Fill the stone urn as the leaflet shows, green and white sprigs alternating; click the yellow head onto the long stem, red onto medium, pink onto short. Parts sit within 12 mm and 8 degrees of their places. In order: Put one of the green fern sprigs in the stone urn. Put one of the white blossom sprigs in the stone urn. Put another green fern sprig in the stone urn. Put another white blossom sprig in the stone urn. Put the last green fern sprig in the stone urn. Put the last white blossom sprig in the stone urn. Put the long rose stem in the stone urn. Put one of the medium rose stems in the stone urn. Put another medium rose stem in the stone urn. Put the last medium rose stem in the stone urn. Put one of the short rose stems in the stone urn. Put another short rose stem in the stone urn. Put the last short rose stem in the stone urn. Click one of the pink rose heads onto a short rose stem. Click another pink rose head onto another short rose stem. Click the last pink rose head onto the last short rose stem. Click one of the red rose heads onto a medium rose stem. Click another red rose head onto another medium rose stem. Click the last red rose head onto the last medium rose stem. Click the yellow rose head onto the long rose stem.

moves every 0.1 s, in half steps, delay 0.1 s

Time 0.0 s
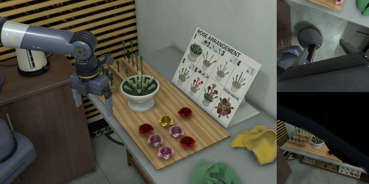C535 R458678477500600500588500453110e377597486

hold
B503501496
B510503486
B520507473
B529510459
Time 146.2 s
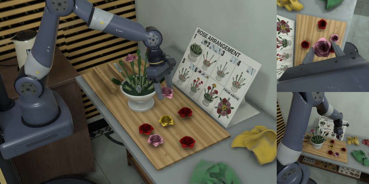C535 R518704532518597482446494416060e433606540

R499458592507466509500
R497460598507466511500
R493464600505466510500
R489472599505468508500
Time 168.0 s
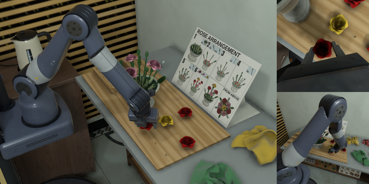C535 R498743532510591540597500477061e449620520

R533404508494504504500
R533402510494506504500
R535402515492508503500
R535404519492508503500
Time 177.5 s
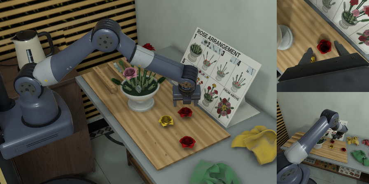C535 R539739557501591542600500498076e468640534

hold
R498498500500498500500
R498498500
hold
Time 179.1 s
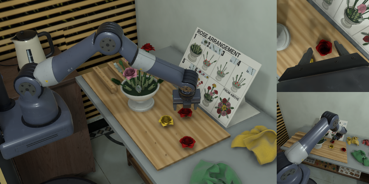C535 R539746557500591542600500499076e470644535

R500520500500500498460
R500508500500500498460
R498504500500500500460
R498500500500500500460
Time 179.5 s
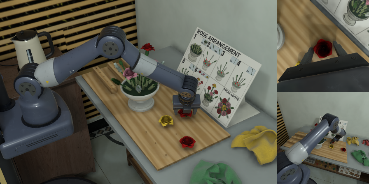C535 R539751557501591543600500499064e471647535

R496500500500500500490
R496500500500500500490
R498500500500500500490
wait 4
R496470498
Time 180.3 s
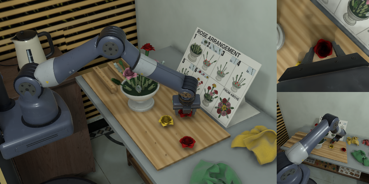C535 R539751557501590543600500499062e471647535

R494438494
R487414485
R482402477500502500500
R476396472500506496500
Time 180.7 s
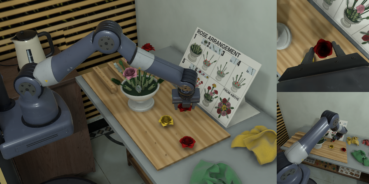C535 R538740556501590543600500499062e467639534

R470398472500510494500
R464400475503514492500
R458402477503516490500
R449406482503516488500
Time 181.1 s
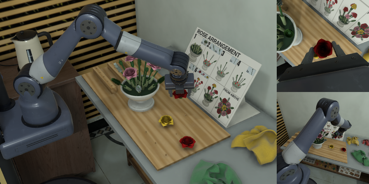C535 R532718550508590543599495491062e454623531

R445410486503516488500
R434416491503518488500
R426424501505520488500
R419434510503518486500
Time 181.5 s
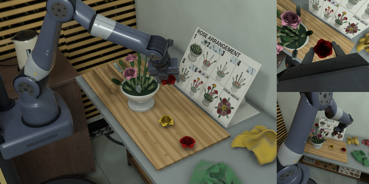C535 R522700547521588543597487480062e433606532

R414442520503518486500
R411454532503518488500
R413466542503518488500
R412474552505516488500
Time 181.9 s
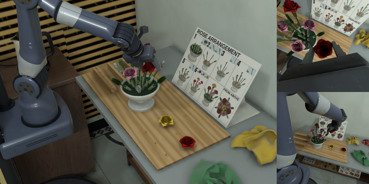C535 R502685551538583540590477463062e406596536

R416482558505514490500
R419490564503514492500
R423496570503512492500
R430502575502508494500
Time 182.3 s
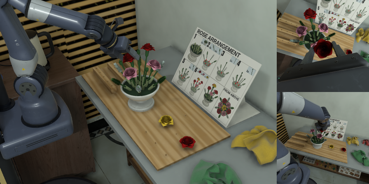C535 R485681561548579537583471453062e379595537

R436506576
R455510563
R471514546
R488518527
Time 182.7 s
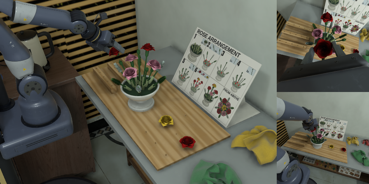C535 R469682579553577535580468449062e369597530

R501518512
R506516502
R504512500
R502506498
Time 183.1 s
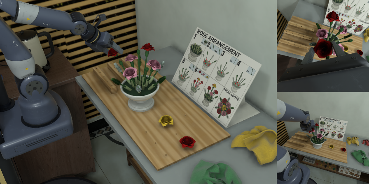C535 R468686583553577536580469449062e373597530

hold
hold
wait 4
R502502500
R504502500
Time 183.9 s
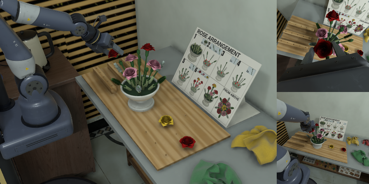C535 R468687582553577536580469449062e373596530

hold
hold
hold
R506506498
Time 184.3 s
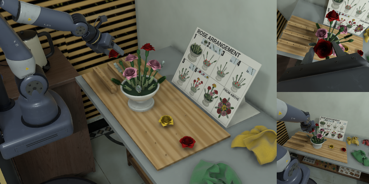C535 R469687583553577536580469449062e374596531

R512514499
R512514501
R506508500
hold
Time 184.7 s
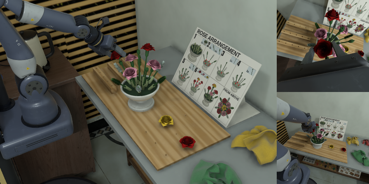C535 R471690583552577535580469449062e377596532

hold
hold
R500500500
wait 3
R500504498
R500506498
R500508498
